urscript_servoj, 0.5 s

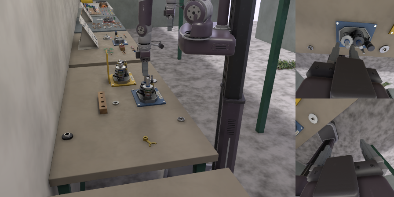R joints 54 26 -3 134 1 23 -55, 239 -434 311, 0 1 -100, 0 -100 -1, 94. L joints -20 19 51 105 5 5 30, 316 95 176, 0 -1 -100, 27 -96 0, 33. Torso joints 922. Base. Camera 62 1400 648, 17 -89 -43, -98 -18 -1
servoj([0.9418, 0.4560, -0.0542, 2.3364, 0.0119, 0.4045, -0.9535]) # right
rq_move(0) # right
servoj([-0.3405, 0.3303, 0.8944, 1.8282, 0.0832, 0.0895, 0.5262]) # left
rq_move(165) # left
set_torso([0.922])
set_base([0.000, 0.000, 0.0000])

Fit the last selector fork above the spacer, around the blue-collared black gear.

servoj([0.9414, 0.4720, -0.0796, 2.3487, 0.0101, 0.4012, -0.9515]) # right
servoj([0.1215, 0.2047, 1.2284, 1.6847, 0.0701, 0.0300, 0.2929]) # left
set_base([0.000, 0.000, -0.0001])
